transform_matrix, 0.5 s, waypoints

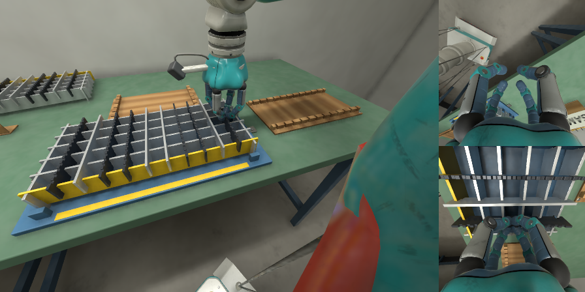R 349 -278 71, 5 -3 -100, 35 -94 5, 3, tips 0 -7 122, 7 0 123, 0 9 123, -9 0 122. L 381 370 165, 0 0 -100, 30 95 0, 27, tips 0 21 123, 20 0 123, 0 -20 123, -20 0 123. Base. Head -44 44. Camera 135 -57 267, 52 -50 -69, -70 -72 0
right matrix: 0.937 0.346 0.054 0.349 0.348 -0.937 -0.031 -0.278 0.040 0.048 -0.998 0.071; gripper: 0.003; thumb: 0.000 -0.007 0.122; index: 0.007 0.000 0.123; middle: 0.000 0.009 0.123; ring: -0.009 0.000 0.122
left matrix: -0.954 0.299 0.001 0.381 0.299 0.954 0.001 0.370 0.000 0.001 -1.000 0.165; gripper: 0.027; thumb: 0.000 0.021 0.123; index: 0.020 0.000 0.123; middle: 0.000 -0.020 0.123; ring: -0.020 0.000 0.123
base: 0.000 0.000 0.000
head: -0.769 0.767

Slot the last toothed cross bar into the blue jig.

right matrix: 0.940 0.341 -0.003 0.350 0.341 -0.940 -0.003 -0.279 -0.003 0.002 -1.000 0.062; gripper: 0.000; thumb: 0.000 0.000 0.118; index: -0.005 0.000 0.115; middle: 0.000 -0.003 0.115; ring: 0.002 0.000 0.115
left middle: 0.000 -0.020 0.124
